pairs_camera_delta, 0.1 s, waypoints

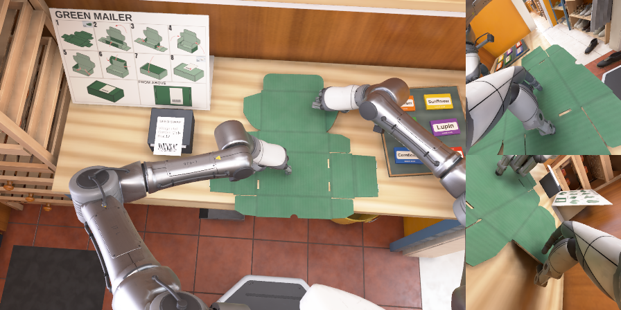R 280 -145 1333, -4 -2 100, -100 -7 -4, 16, tips 15 23 123, 18 65 124, 7 47 80, -11 44 71. L 108 51 1283, 1 37 93, -100 1 1, 58, tips 10 1 134, 14 -101 136, 7 -47 79, -11 -44 70. Base. Camera 1246, -1 -33 -94

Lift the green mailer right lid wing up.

R: position x=+3 y=-2 z=+0 rotation rx=-0.1 ry=+2.2 rz=+0.1 grip=-4 thumb thumb_x=+0 thumb_y=+2 thumb_z=+0 index index_x=+1 index_y=-6 index_z=+0 middle middle_x=+0 middle_y=+0 middle_z=+0 ring ring_x=+0 ring_y=+0 ring_z=+0 | L: position x=-1 y=+6 z=+12 rotation rx=-0.4 ry=-0.7 rz=+0.8 grip=+2 thumb thumb_x=+0 thumb_y=+0 thumb_z=+0 index index_x=+2 index_y=-2 index_z=+0 middle middle_x=+0 middle_y=+0 middle_z=-1 ring ring_x=+0 ring_y=+0 ring_z=+0 | base forward=+0 left=+0 turn_left=+0.0
